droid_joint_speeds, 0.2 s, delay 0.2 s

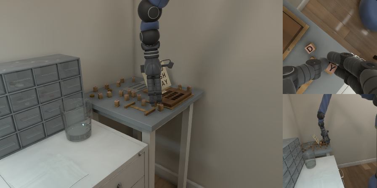R joints 23 128 -88 116 -29 19 19, 94 -817 70, -5 14 -99, 42 90 10, 2, tips 0 -14 175, 15 4 174, -15 18 179. Torso joints 677. Base. Camera 445 -89 409, -34 -87 -36, -93 37 -1

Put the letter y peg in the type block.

[-0.29, 0.04, 0.01, 0.00, 0.22, -0.06, -1.54, 1.00, 0.000, 0.000, 0.000, 0.000, 0.000, 0.000, 0.000, -0.006, -0.002, 0.000, 0.000, 0.000, 0.00]
